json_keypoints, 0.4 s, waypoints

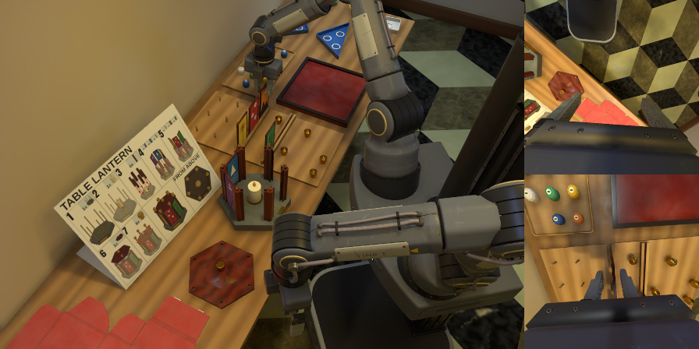R 321 -575 930, 0 0 -100, -80 60 0, 30. L 435 221 1124, 0 0 -100, 0 100 0, 110. Base. Camera 556 573 1987, -12 -60 -79, -98 20 0
{"right": {"points": [321.9, -575.7, 1050.5, 341.5, -590.5, 930.4, 301.4, -560.5, 930.6]}, "left": {"points": [435.3, 220.9, 1243.9, 435.0, 286.0, 1123.9, 435.0, 156.0, 1123.8]}, "base": [0.0, 0.0, 0.000]}

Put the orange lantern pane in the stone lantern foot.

{"right": {"points": [322.0, -576.3, 1039.4, 329.6, -582.0, 919.3, 313.5, -569.9, 919.4]}, "left": {"points": [435.0, 221.3, 1243.8, 434.8, 286.3, 1123.8, 434.8, 156.3, 1123.9]}, "base": [0.0, 0.1, 0.001]}
